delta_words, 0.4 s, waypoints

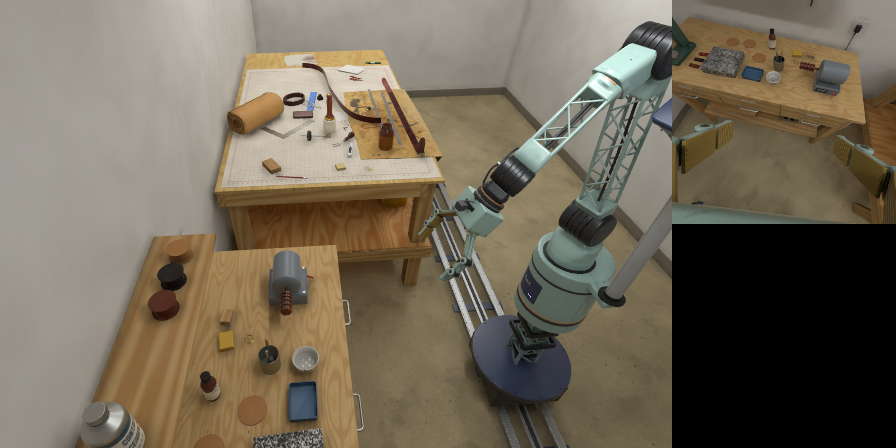R 296 917 877, -53 84 -8, -17 -1 99, 176. Base. Camera 2184, 0 66 75, 100 0 0

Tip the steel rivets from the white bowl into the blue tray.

R left 103 down 14 near 16 tipnear 1 ccw 8 tipleft 8 open 1 B500500500
